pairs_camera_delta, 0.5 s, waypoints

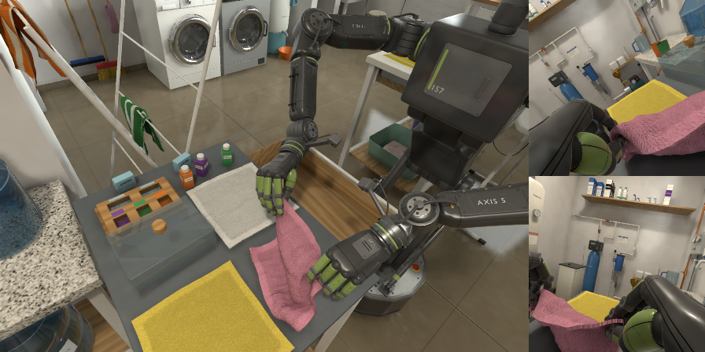R 33 77 662, -6 100 -1, -62 -5 -78, 0, tips 15 39 124, 22 50 126, 5 48 126, -12 46 122, -28 49 109. L 112 202 582, -45 71 55, 74 -6 67, 0, tips 24 -54 117, 20 -68 125, 5 -39 120, -13 -50 121, -28 -51 109. Base. Camera 1495, 6 -72 -70

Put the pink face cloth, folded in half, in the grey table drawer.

R: position x=+28 y=+1 z=+34 rotation rx=+0.0 ry=-1.0 rz=+1.1 thumb thumb_x=+5 thumb_y=+37 thumb_z=-20 index index_x=-4 index_y=-22 index_z=-11 middle middle_x=+0 middle_y=-11 middle_z=-7 little little_x=+0 little_y=+0 little_z=+0 | L: position x=+21 y=-2 z=+19 rotation rx=+2.1 ry=+2.7 rz=-2.3 thumb thumb_x=-5 thumb_y=-13 thumb_z=-8 index index_x=+1 index_y=+15 index_z=-4 middle middle_x=+0 middle_y=+2 middle_z=-1 ring ring_x=+0 ring_y=+0 ring_z=+0 | base forward=+0 left=+0 turn_left=+0.0
